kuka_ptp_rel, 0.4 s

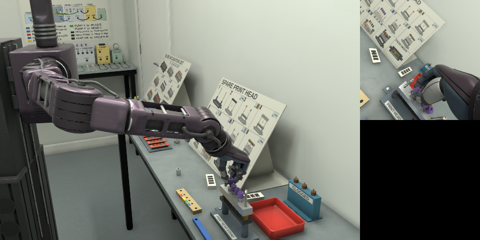R joints 95 66 -109 85 107 -39 -16, 548 -324 127, -1 5 -100, 89 45 1, 7, tips 13 29 104, 20 49 105, 5 48 105, -8 35 47, -18 35 42. Torso joints 715. Base. Camera 373 -1098 559, 6 94 -33, 100 -8 -3

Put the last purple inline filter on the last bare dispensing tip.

PTP_REL {A1 -1.37, A2 -0.25, A3 0.13, A4 -0.54, A5 0.25, A6 1.08, A7 -0.73}
GRIP(0.0)
